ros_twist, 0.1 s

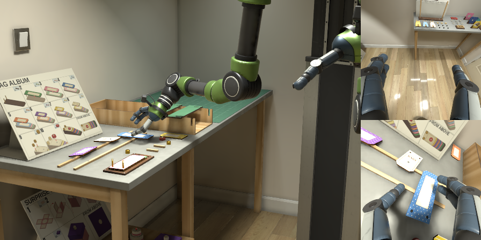R 244 -696 57, 48 -64 -60, -52 -76 40, 67, tips 0 -42 146, 12 41 147, -12 42 146. L 490 418 395, 76 31 -57, 38 -92 1, 126, tips 0 75 145, 12 -74 147, -12 -74 147. Base. Camera 1221 942 547, -57 -78 -24, -81 59 0

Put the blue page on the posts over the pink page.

right_twist: {linear: {x: -0.026, y: -0.031, z: -0.019}, angular: {x: 0.35, y: -0.36, z: -0.48}}
right_gripper: {position: 0.067}
right_thumb: {thumb_x: 0.000, thumb_y: 0.000, thumb_z: 0.000}
right_index: {index_x: 0.000, index_y: 0.000, index_z: 0.000}
right_middle: {middle_x: 0.000, middle_y: 0.000, middle_z: 0.000}
left_twist: {linear: {x: 0.000, y: 0.000, z: 0.000}, angular: {x: 0.00, y: 0.00, z: 0.00}}
left_gripper: {position: 0.126}
left_thumb: {thumb_x: 0.000, thumb_y: 0.000, thumb_z: 0.000}
left_index: {index_x: 0.000, index_y: 0.000, index_z: 0.000}
left_middle: {middle_x: 0.000, middle_y: 0.000, middle_z: 0.000}
cmd_vel: {linear: {x: 0.000, y: 0.000}, angular: {z: 0.00}}
